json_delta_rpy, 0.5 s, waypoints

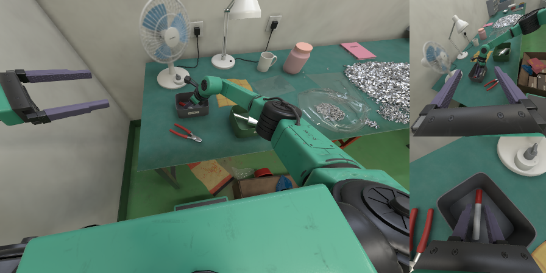R 641 -7 789, 40 44 -80, 74 -68 0, 30. L 407 198 1121, 51 -78 -37, -86 -45 -25, 80. Camera 120 -10 1335, 49 -8 -87, -17 -99 0

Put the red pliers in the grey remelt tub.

{"right": {"position": {"x": -57.9, "y": 8.1, "z": 73.9}, "rotation": {"roll": -0.5, "pitch": 0.5, "yaw": 0.9}, "grip": 0.69}, "left": {"position": {"x": -0.3, "y": -0.4, "z": 0.1}, "rotation": {"roll": 0.0, "pitch": -0.1, "yaw": 0.0}}}
